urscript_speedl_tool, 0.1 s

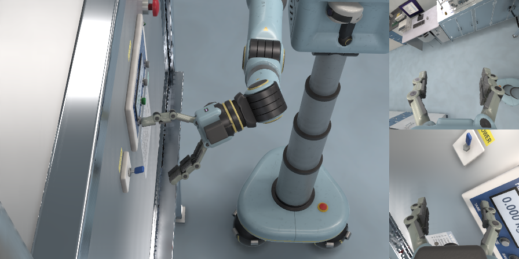R -77 932 607, -91 27 -32, -40 -79 47, 104. L 932 911 1026, 19 73 -65, -90 39 17, 104. Camera 2590, 0 82 58, 100 0 0

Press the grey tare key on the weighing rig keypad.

speedl(in_tool([-0.004, 0.004, 0.016, 0.00, 0.00, 0.00]), a=5) # right
rq_move(0) # right
speedl(in_tool([0.001, 0.001, 0.001, 0.00, 0.00, 0.00]), a=5) # left
rq_move(0) # left
